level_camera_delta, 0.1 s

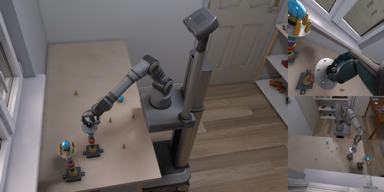R -243 1177 958, 1 100 -1, -94 2 35, 23, tips 12 20 104, 20 56 105, 5 56 105. Base. Camera 1453, 3 70 71, 100 -5 0

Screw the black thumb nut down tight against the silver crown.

R500499499502575501485t503515496i499493498m500493498 B500500500
